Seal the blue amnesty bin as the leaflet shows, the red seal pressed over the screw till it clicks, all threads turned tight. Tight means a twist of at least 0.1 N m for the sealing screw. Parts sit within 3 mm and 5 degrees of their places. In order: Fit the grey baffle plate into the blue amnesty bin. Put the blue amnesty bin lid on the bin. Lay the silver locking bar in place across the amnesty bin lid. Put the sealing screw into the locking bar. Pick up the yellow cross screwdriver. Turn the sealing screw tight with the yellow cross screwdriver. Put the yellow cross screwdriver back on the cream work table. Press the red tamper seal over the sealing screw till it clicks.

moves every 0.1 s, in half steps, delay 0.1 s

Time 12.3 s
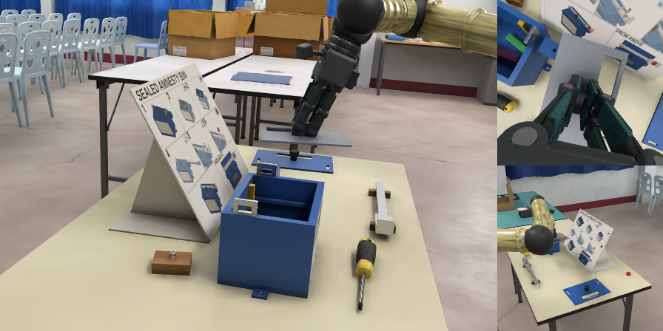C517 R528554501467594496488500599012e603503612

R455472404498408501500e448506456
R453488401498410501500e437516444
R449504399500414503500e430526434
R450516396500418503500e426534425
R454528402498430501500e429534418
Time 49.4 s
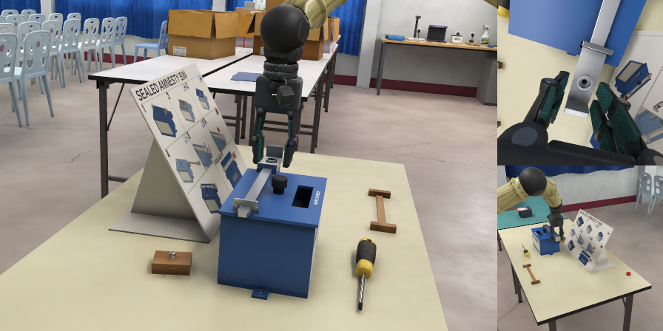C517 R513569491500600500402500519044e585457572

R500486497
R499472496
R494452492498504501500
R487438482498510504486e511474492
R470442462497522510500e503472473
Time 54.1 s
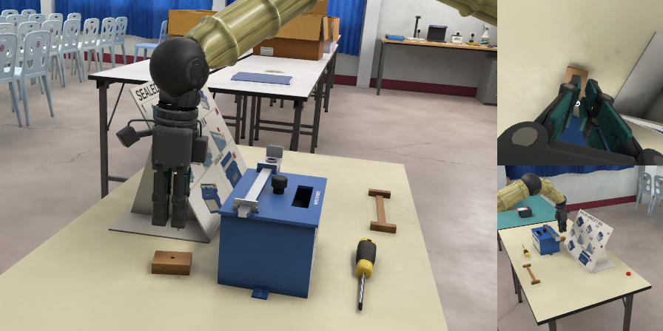C517 R473581443495600499503501600010e559474510

R554428567494508516500e557392579
R562438576495510514500e563400578
R567450582498510504500e560420573
R571458585501508494500e554440572
R570466587504508485500e546458570
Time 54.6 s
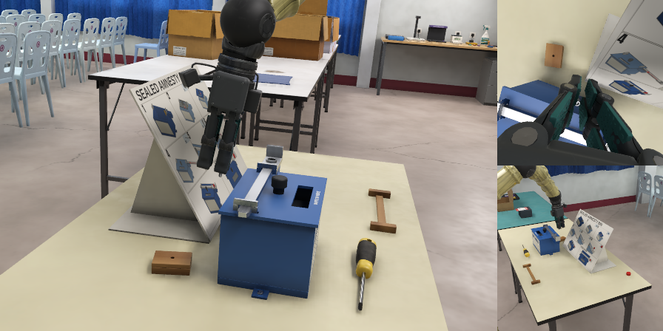C517 R489564463483599496511506599010e575446531

R570472587505510479500e539472568
R566482581505508479500e534482561
R556494571504506482500e529488551
R541506550503504488500e517496534
R525516531503502493500
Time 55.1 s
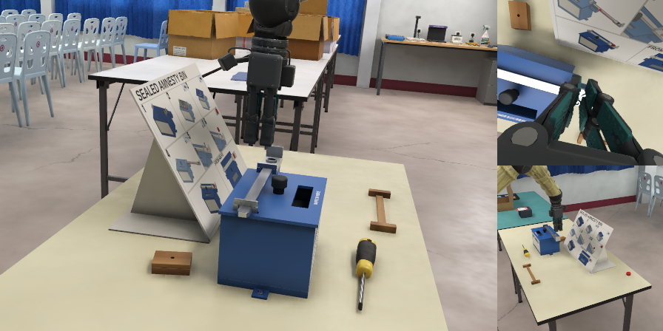C517 R507558484497600500519501598010e587437549

R511520515
R502514503
R499506498
hold
R500500500
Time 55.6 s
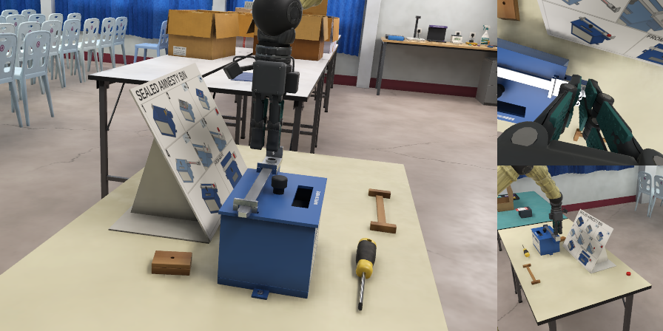C517 R509562487500600501519500598010e587438551

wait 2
R500502500
R500504500
R500506500
R500506500499500498500
R502508499
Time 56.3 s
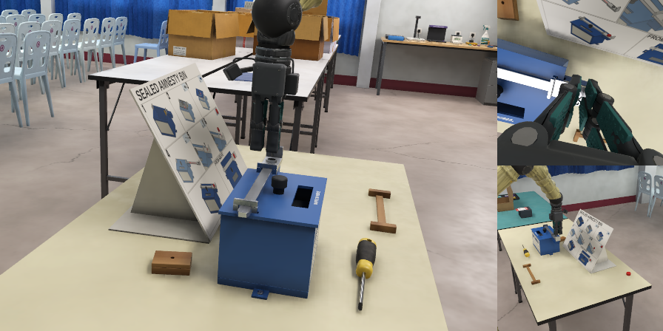C517 R509563487500600501519500598010e587438551

R500510500
R500512500
R500512500
R502512499
R502510499
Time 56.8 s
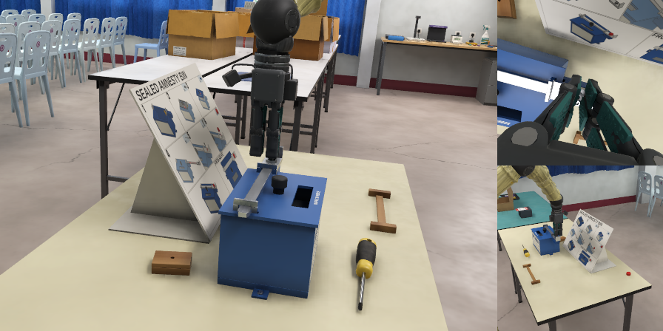C517 R509566487500600500519500598010e586440551

hold
R499502498
hold
hold
R500500500
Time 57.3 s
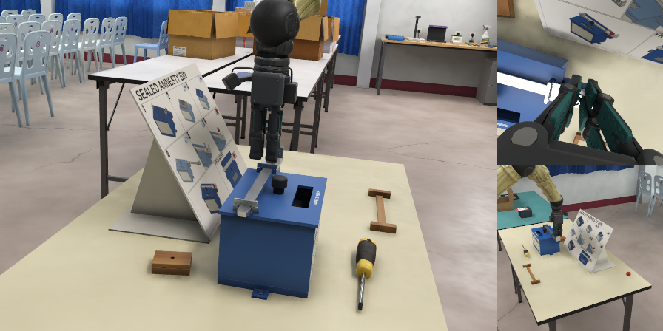C517 R509567487500600500519500598010e585440550

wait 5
R502500499500500500512
hold
hold
hold
R500498500
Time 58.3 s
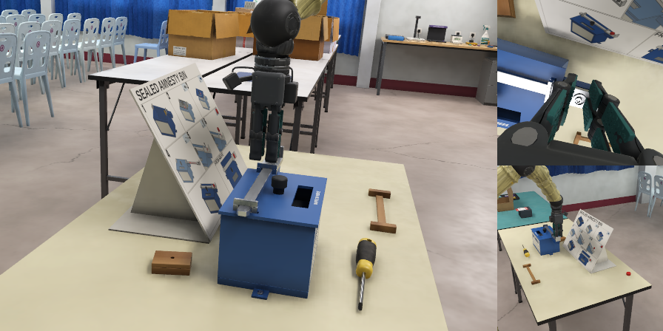C517 R509566487500600500519500598022e585440550

R500488500
R504476495501496502500
R520464483501488504500
R539462469499478506528
R561474451500462510500e530468503
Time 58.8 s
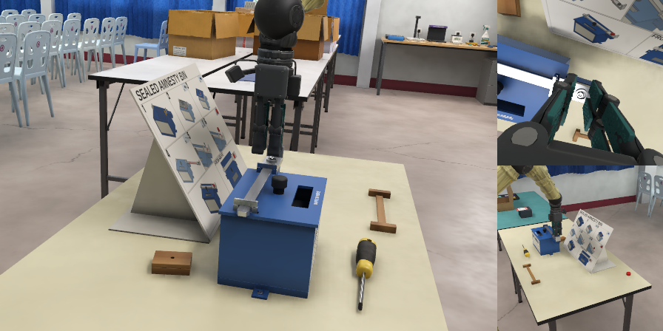C517 R511562486499600500515500599022e588437550

R577490439501446514500e527470500
R588506431502432516500e523474494
R592514426503422515500e512482489
R592526426506416508500e493502490
R587540432507414500500
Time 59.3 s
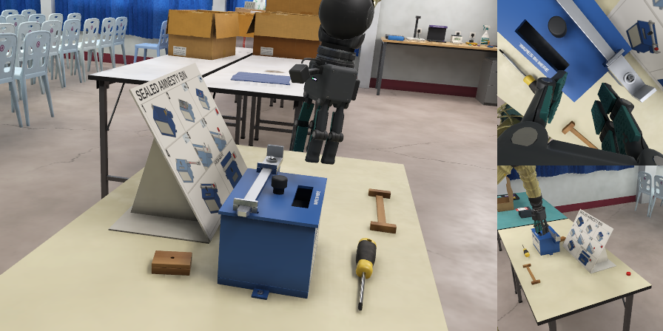C517 R532560469487599497461497592050e594429548

R580560440509416491500
R567574449509424486500e438562478
R549580462509436486500e434572476
R533578474506450488500e444566477
R519558486504468492500e460548482
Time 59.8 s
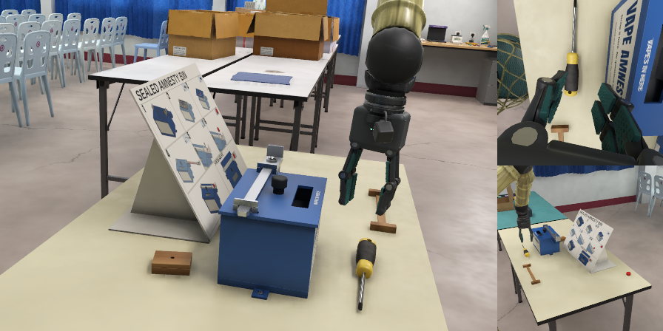C517 R552577454496600499409497540050e582441542

R508536494502484496500
R503516498
R502504499500498500500
hold
R500500500
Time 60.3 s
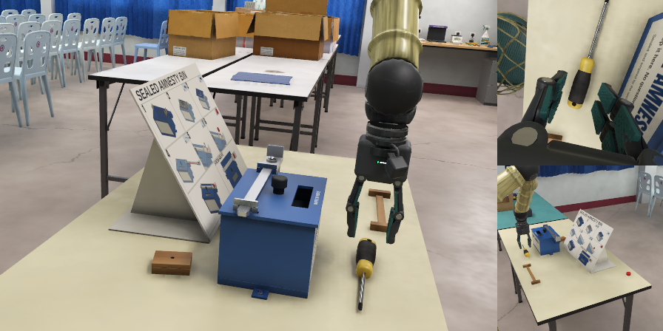C517 R555586452500600500403500524050e576448539

R498504501e503510508
R500512503e501514504
R501524504
R500538503499502498500
R498550504
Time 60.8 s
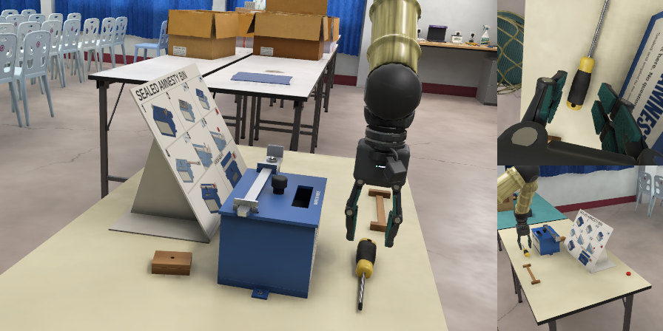C517 R554589452500600500403500524050e575450539

R498548504
R500538503e485520489
R501526502e488516494
R500514500e494508495
R502506499e498502497
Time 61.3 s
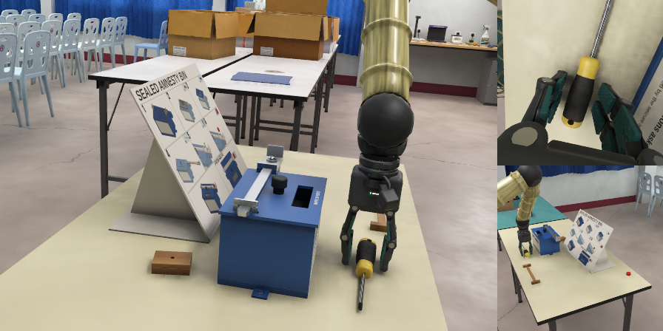C517 R554600453501600500403501525050e571456536

hold
hold
R500500500500500500460
R500500500500500500460
R500500500500500500460
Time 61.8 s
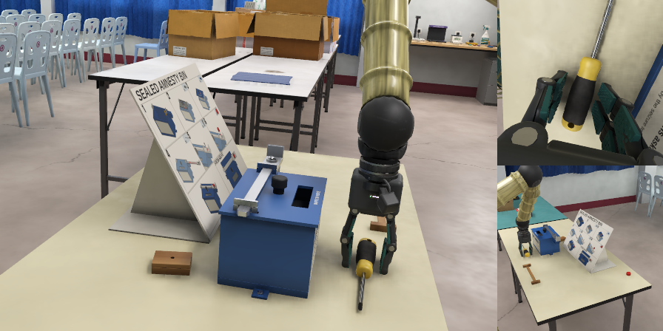C517 R554601453501600500403501525048e570456536

R500502500500500500490
R500502500500500500490
R500502500500500500490
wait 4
R500492500
R501480502
R499458506503500500500
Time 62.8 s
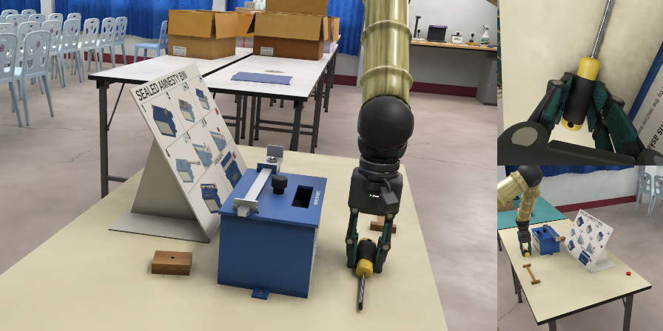C517 R554600453500600500403500525032e571456536

R494438516504500499500e527470530
R489420533506498498500e535466549
R483412549512498496500e542458548
R480406561516498496500e546454540
R476406569521498495500e547454535
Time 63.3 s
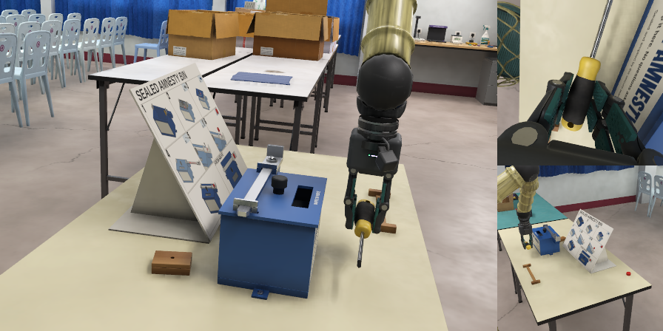C517 R552582460501600505403500524032e579447545

R473406576525498494500e546454526
R472412582527498493500e543458516
R470418585527498493500e540460511
R470424588528496495500e537464507
R467438595528496495500e531472505
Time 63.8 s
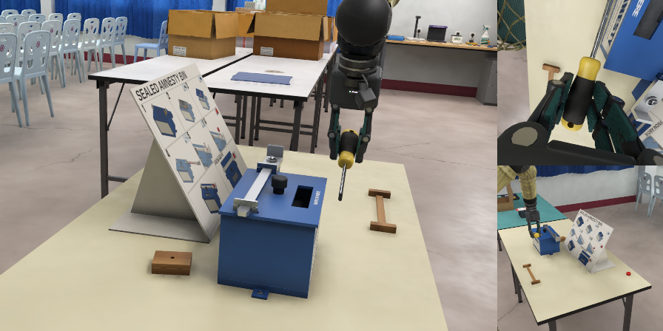C517 R545558482506596526402500522032e592435553

R467458598528498495500e522482506
R468492592524498495500
R470524578522498496500
R477542544518498497500
R484544509512498499500e465522471
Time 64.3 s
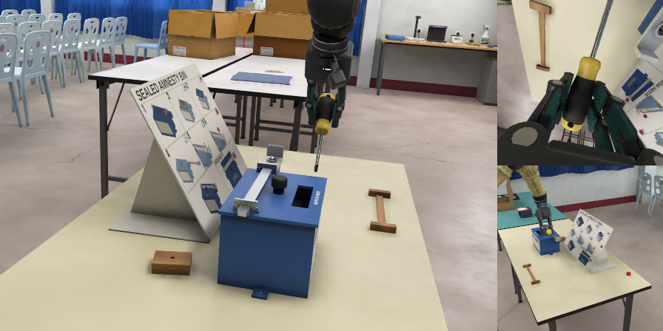C517 R537551506510588547402501520032e596432554

R489526481
R489502464
R492480454
R492466451496500501500e501492484
R490458445482500503500e509494513
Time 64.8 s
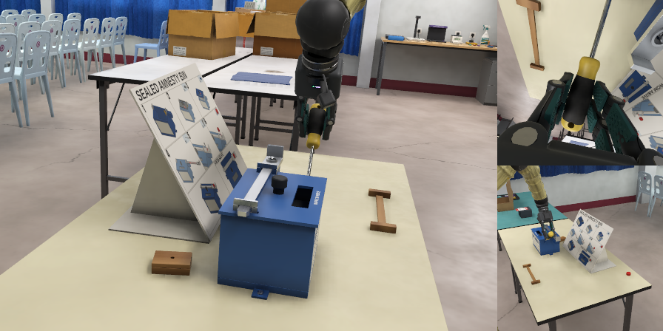C517 R533555502510585552402500519032e590434545

R489456444470500507500e517498537
R489460441457500509500
R487466438448500510500
R487474441447500509500
R489482447454500508500e510534572
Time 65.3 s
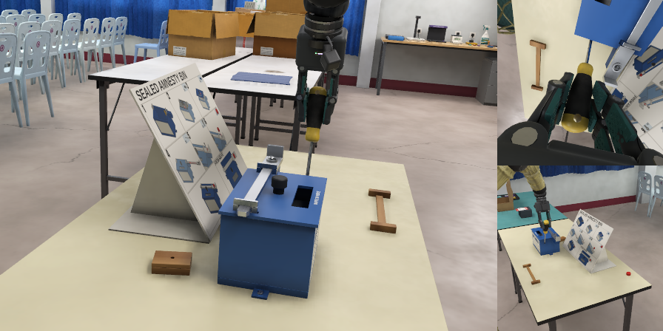C517 R530544486505597525402500519031e594434556

R492488459467500506500e503530549
R495492472481500504500e500518527
R498490487
R502484499496496501500
R502466506496480501500
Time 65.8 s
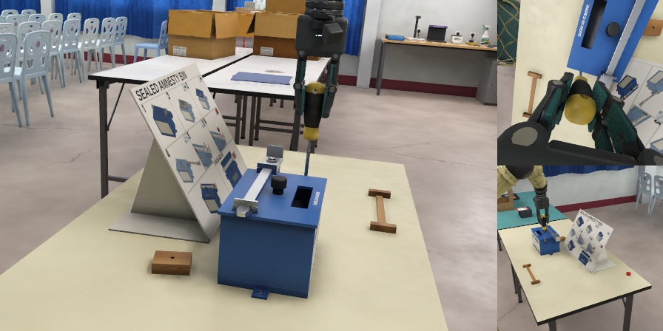C517 R528541476500600501402500519031e595439566

R500450507498462501500
R499438508500440500500e508512524
R493436507502422499500e501522529
R485450513501410502500e493532527
R477466519501404502500e487538527
